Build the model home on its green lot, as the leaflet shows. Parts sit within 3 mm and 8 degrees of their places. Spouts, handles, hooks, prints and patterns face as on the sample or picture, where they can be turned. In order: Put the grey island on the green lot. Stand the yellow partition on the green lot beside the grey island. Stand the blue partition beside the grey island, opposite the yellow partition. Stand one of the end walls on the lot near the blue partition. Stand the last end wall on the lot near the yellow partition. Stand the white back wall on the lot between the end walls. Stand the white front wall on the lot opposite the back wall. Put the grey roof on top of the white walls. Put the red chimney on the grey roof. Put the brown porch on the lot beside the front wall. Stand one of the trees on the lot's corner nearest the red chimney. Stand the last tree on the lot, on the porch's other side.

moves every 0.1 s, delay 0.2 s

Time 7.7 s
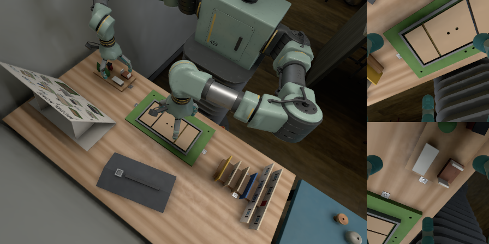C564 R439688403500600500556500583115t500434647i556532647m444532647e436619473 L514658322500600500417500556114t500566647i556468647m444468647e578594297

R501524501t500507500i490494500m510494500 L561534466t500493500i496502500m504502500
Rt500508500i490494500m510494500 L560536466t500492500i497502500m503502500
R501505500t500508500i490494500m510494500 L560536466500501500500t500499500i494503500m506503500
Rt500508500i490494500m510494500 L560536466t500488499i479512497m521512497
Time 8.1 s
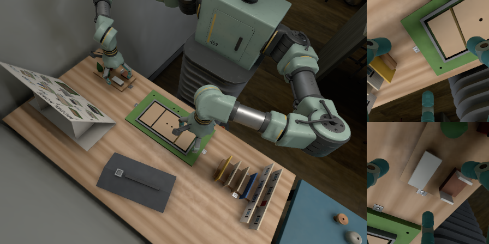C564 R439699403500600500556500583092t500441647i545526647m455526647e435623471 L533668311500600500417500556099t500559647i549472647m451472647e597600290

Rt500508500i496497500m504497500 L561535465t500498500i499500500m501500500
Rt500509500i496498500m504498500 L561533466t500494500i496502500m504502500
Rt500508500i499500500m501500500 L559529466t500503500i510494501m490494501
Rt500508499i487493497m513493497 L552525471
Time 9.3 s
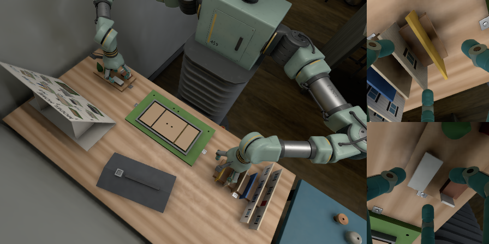C564 R439700403500600500556500583062t500461646i533519647m467519647e435624471 L569690289500600500418500557091t500554647i546473647m454473647e638612292

hold
L501498501
L502497502
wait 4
R501503501 Lt500492500i493504500m507504500
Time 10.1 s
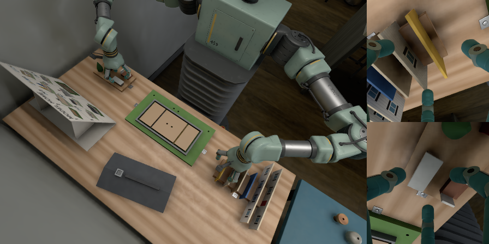C564 R439700403500600500556500583062t500461646i534519647m466519647e435624471 L570689290500600500417500556091t500554647i546473647m454473647e638612292

R500508501 Lt500488500i490506500m510506500
R500516501 Lt500488500i490506500m510506500
R500522501t500503500i497498500m503498500 Lt500488500i490506500m510506500
R501522501t500504500i496497500m504497500 Lt500488500i489506500m511506500
R501518501 Lt500488500i489506500m511506500
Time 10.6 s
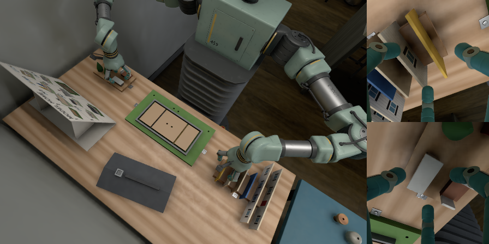C564 R439702403500600500556500583062t500461646i534519647m466519647e435624471 L570689289500600500417500556072t500543647i538478647m462478647e638612292

R501511501t500504500i496498500m504498500 Lt500488500i489507500m511507500
Rt500504500i496498500m504498500 Lt500488500i489507500m511507500
Rt500504500i496498500m504498500 Lt500489500i489507500m511507500
R501500500t500504500i496498500m504498500 Lt500491497i488507495m512507495
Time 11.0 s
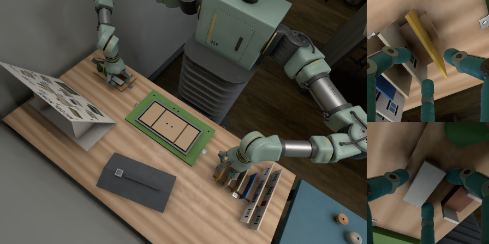C564 R439708403500600500556500583053t500465646i530517646m470517646e435627469 L570689289500600500417500556044t500529647i526484647m474484647e638612292

R501500500t500504500i496498500m504498500 Lt500497499i497502499m503502499
Rt500504500i496498500m504498500 Lt500492497i490506495m510506495
R501500501t500504500i496498500m504498500 Lt500485493i482510489m518510489
R501500501t500504500i496498500m504498500 Lt500499500i499501500m501501500
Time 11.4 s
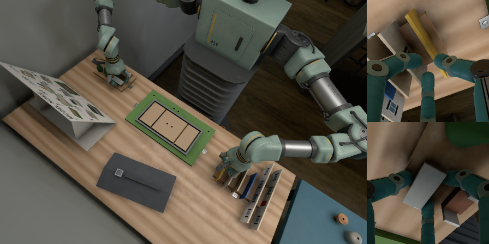C564 R439709403500600500556500583043t500470646i525515646m475514646e435627469 L570689290500600500417500556017t500518645i514492645m486492645e638612292

Rt500504500i496498500m504498500 Lt500496498i493504497m507504497
R501498501t500504500i496498500m504498500 Lt500509505i509494506m491494506
R501495501t500499500i496497500m504497500
R501491500i496497500m504497500
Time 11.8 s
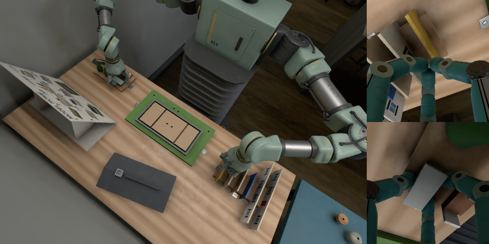C564 R439710403500600500556500583033t500475646i521512647m479512647e435627469 L570689289500600500417500556004t500512643i508496642m492496642e638612292

R502483499i496497500m500499500
R505477496i495497500
R512475490i495497500m498501500 L501499500
R522477483t500507498i492495496m509495496
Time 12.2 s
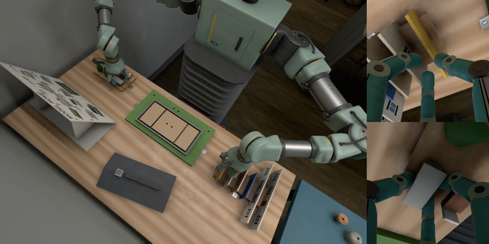C564 R439708403500600500556500583028t500473647i517510647m483510647e435626470 L570689290500600500417500556019t500518647i515492646m485492646e638612292

R533484473t500520491i479487484m525486485
R543490464t500531483i469481471m536479472e490512454
R550495457t500533480i471479471m529480474e489514443
R554497453t500533481i474480474m526481475e491517434
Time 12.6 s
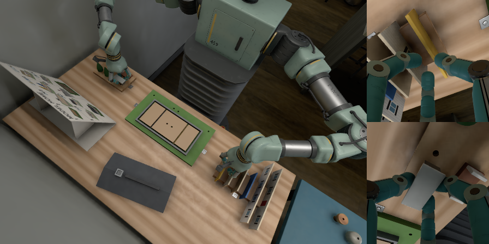C564 R444701399500600500556500583018t500475646i509508645m489508644e434626466 L570689289500600500417500556019t500518647i515491647m485491647e638612292

R557498452t500531482
R558498451
R558499452
R558499451
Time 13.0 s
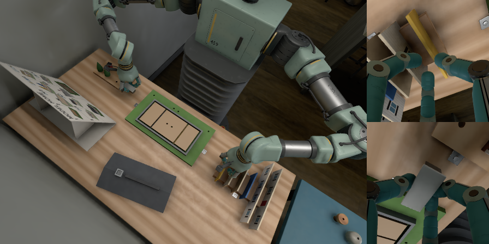C564 R460700385500600500556500583013t500476645i505508642m495508641e431631448 L570689289500600500417500556019t500518647i515491647m485491647e638612292

R558499452
R558499451
R557499452
R557499452
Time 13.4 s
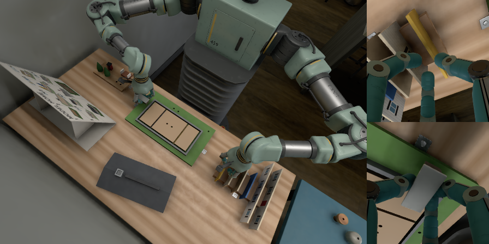C564 R477700370500600500556500583013t500476645i505508642m496508641e434637424 L570689289500600500417500556019t500518647i515491647m485491647e638612292

R555498453
R553499456499500500500
R546500462
R537502470
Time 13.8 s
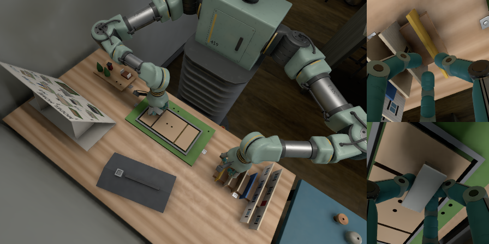C564 R494700355500600500556500583013t500476645i505508642m496508641e442641401 L570689289500600500417500556019t500518647i515491647m485491647e638612292

R525502480
R514502489
hold
R502500499
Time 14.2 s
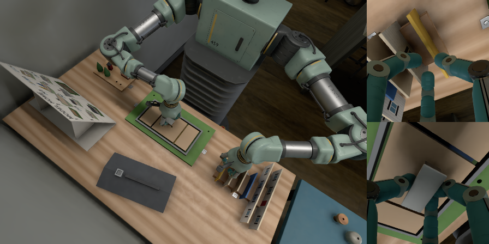C564 R507701344499600500556500583013t500476645i505508642m496508641e452643387 L570689289500600500417500556019t500518647i515491647m485491647e638612292

hold
hold
hold
hold
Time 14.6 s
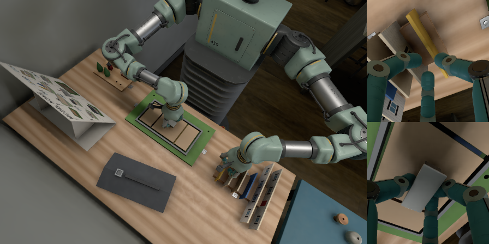C564 R509701343500600500556500583013t500476645i505508642m496508641e453643385 L570689289500600500417500557019t500518647i515491647m485491647e638612292

hold
R499499502 L499499502
R498499502
hold
R499499502 L499498502
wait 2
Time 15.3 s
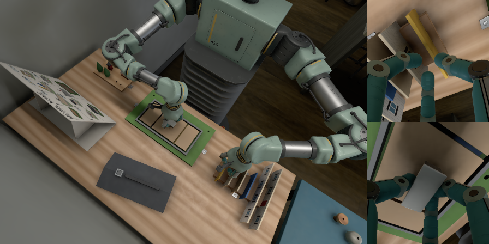C564 R508702343500600500556500583013t500476645i505508642m496508641e453643386 L570689289500600500417500556019t500518647i515491647m485491647e638612292

R501502502500501503500
R501504502499502505500
R501505502
R501505502
R500504502
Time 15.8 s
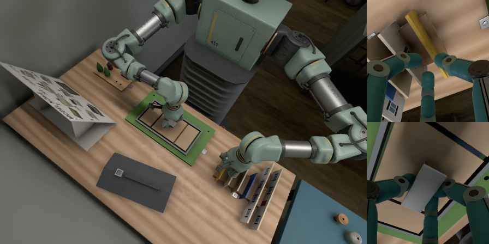C564 R508702343498600500557502582013t500476645i505508642m496508641e454643385 L570689289500600500417500556019t500518647i515491647m485491647e638612292

R500505502e501500499
R500506502e500498499
R500508501e500497498
R500509501500500500500
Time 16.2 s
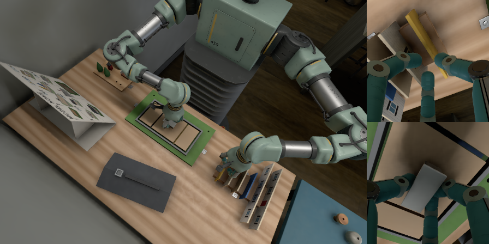C564 R509704343495600499558504582013t500476645i505508642m496508641e454644384 L570689289500600500417500556019t500518647i515491647m485491647e638612292

R500511501
R499510501
R500510501
Rm524480476
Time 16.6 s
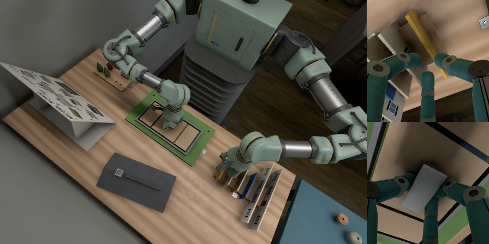C564 R509707343495600499558504582013t500476645i505508642m496508641e454643384 L570689289500600500417500556019t500518647i515491647m485491647e638612292

R500509502
hold
hold
R499506502t500516493i485488489m514489490 L499504500
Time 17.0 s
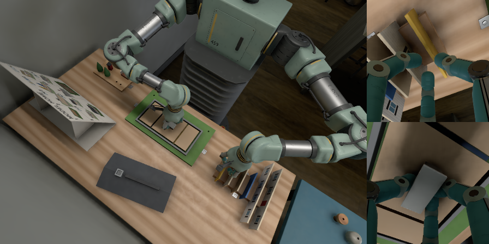C564 R509707343495600498558504581013t500477645i505508642m496509641e455644384 L570689290500600500417500557019t500518647i515491647m485491647e638612292

R499503502t500499500i499500500m501500500 L498510500
R499502502t500498500i501501500m499501500 L498520500
R500501502t500497500i502501500m498501500 L499527500t500495500i496502500m504502500
R500499502t500496500i502501499m498501499 L500528501t500494500
R500498502t500490502i512505502m488505502 L500523502t500494500i496503500m504503500
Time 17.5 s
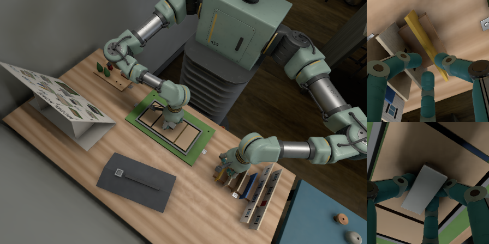C564 R509707343495600499558504582016t500475644i507510643m494510642e454644384 L569692289500600500417500556019t500518647i515491647m485491647e637613292

Rt500483502i519507503m481508503 L500515502t500494500i495503500m505503500
R500496502t500481502i519507503m480506504 Lt500499499
R500494501t500484501i514504502m484505503 Li500500499m505503500
R500489501t500498501i511503502m485504503 L500501501m505504500
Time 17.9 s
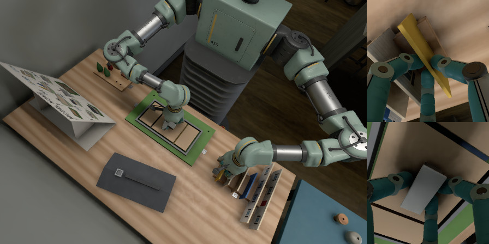C564 R509707343495600499558504582033t500467645i516514644m485514643e454643384 L569700289500600500417500556010t500513648i511493647m489493647e636617291

R499478501t500507500i505501501m488504502 L500501501m505504499
R497466502t500510500m495501501 Lt500487494i485509492m514509490
R490453506m501500500 Lt500475485i471517478m527517475
R481444510m503499500 L500498502t500467477i464521466m533522463
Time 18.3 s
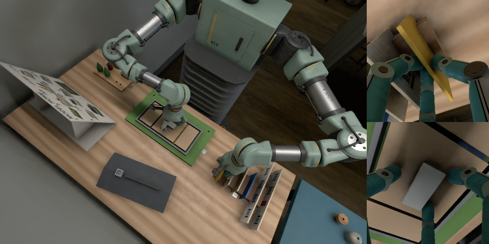C564 R509705343495600499558503582062t500457647i531518646m467519646e454642383 L569701289500600500417500556007t500514647i510494646m493495648e636618291

R468441516 L500494502m533521463
R457444521 L500490502t500470478
R447453526501500499500 L500482502
R440463529 L499476502m533521464
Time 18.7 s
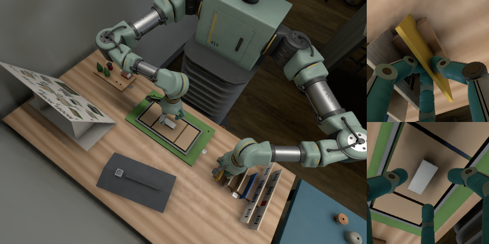C564 R504690345495600499558504582057t500464646i531518646m468518647e449631385 L569701289500600500417500557000t500511646i505496644m496496646e636618291

R435475531501499498500 L497474503t500470478
R432484532 L494476505
R431492533 L486482511
R430496533500500499500 L477489518
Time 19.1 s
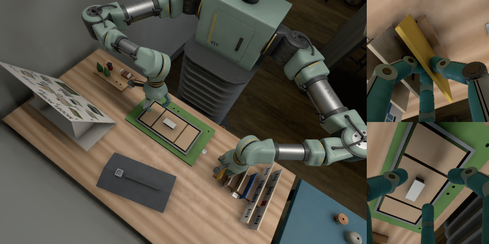C564 R487677352496600500558503582057t500464646i531518646m468518647e438621401 L569695289500600500417500557000t500511646i505495644m496496646e637615292

R430498533500500499500 L464494528
R430499533 L454497535
R430499533500500499500 L447499542
R430499533 L443499546
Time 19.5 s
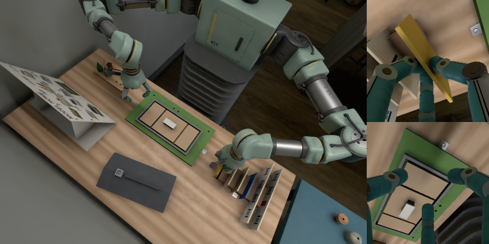C564 R466675362498600500557502582057t500464646i531518646m468518647e431618422 L564691293500600500417500556000t500511646i505495644m496496646e632614290

R431499533500500499500 L443499548
R433499532 L443499549
R439499529 L445499550
R447499526500499500500 L447500551
